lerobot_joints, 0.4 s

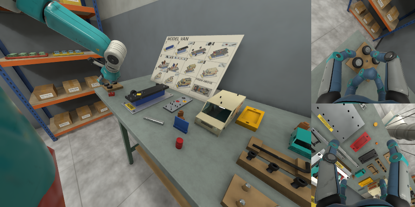R joints 77 76 -53 126 106 -98 -21, 354 -276 254, 0 0 -100, 0 100 0, 126, tips 0 -73 123, 72 0 123, 0 72 123, -72 0 123. L joints 56 86 -87 106 -134 84 134, 380 612 53, 5 71 -71, 5 70 71, 0, tips 0 30 123, 30 0 123, 0 17 79, -32 0 123. Torso joints 486. Base. Head 42 32. Camera 143 59 251, 64 56 -53, 66 -75 0
{"right_j1.pos": 76.8, "right_j2.pos": 76.3, "right_j3.pos": -53.2, "right_j4.pos": 125.9, "right_j5.pos": 105.7, "right_j6.pos": -98.4, "right_j7.pos": -21.4, "right_grip.pos": 100, "right_thumb_x.pos": 0.0, "right_thumb_y.pos": -72.6, "right_thumb_z.pos": 123.2, "right_index_x.pos": 72.4, "right_index_y.pos": 0.0, "right_index_z.pos": 123.3, "right_middle_x.pos": 0.0, "right_middle_y.pos": 72.4, "right_middle_z.pos": 123.3, "right_ring_x.pos": -72.4, "right_ring_y.pos": 0.0, "right_ring_z.pos": 123.3, "left_j1.pos": 56.2, "left_j2.pos": 85.8, "left_j3.pos": -86.7, "left_j4.pos": 106.0, "left_j5.pos": -133.6, "left_j6.pos": 84.0, "left_j7.pos": 134.2, "left_grip.pos": 0, "left_thumb_x.pos": 0.0, "left_thumb_y.pos": 30.1, "left_thumb_z.pos": 123.1, "left_index_x.pos": 30.1, "left_index_y.pos": 0.0, "left_index_z.pos": 123.0, "left_middle_x.pos": 0.0, "left_middle_y.pos": 17.4, "left_middle_z.pos": 79.2, "left_ring_x.pos": -31.7, "left_ring_y.pos": 0.0, "left_ring_z.pos": 123.1, "t1.pos": 485.8, "forward.pos": 0.0, "left.pos": 0.0, "turn_left.pos": 0.0, "pan.pos": 41.5, "tilt.pos": 31.9}

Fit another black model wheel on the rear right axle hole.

{"right_j1.pos": 76.8, "right_j2.pos": 76.3, "right_j3.pos": -53.2, "right_j4.pos": 125.9, "right_j5.pos": 105.7, "right_j6.pos": -98.4, "right_j7.pos": -21.5, "right_grip.pos": 100, "right_thumb_x.pos": 0.0, "right_thumb_y.pos": -72.5, "right_thumb_z.pos": 123.2, "right_index_x.pos": 72.3, "right_index_y.pos": 0.0, "right_index_z.pos": 123.3, "right_middle_x.pos": 0.0, "right_middle_y.pos": 72.3, "right_middle_z.pos": 123.3, "right_ring_x.pos": -72.3, "right_ring_y.pos": 0.0, "right_ring_z.pos": 123.3, "left_j1.pos": 54.3, "left_j2.pos": 83.5, "left_j3.pos": -87.2, "left_j4.pos": 103.8, "left_j5.pos": -135.2, "left_j6.pos": 82.6, "left_j7.pos": 135.7, "left_grip.pos": 0, "left_thumb_x.pos": 0.0, "left_thumb_y.pos": 30.1, "left_thumb_z.pos": 123.1, "left_index_x.pos": 30.5, "left_index_y.pos": 0.0, "left_index_z.pos": 122.4, "left_middle_x.pos": 0.0, "left_middle_y.pos": 17.5, "left_middle_z.pos": 79.4, "left_ring_x.pos": -31.6, "left_ring_y.pos": 0.0, "left_ring_z.pos": 123.1, "t1.pos": 485.7, "forward.pos": 0.0, "left.pos": 0.0, "turn_left.pos": 0.0, "pan.pos": 41.5, "tilt.pos": 31.9}
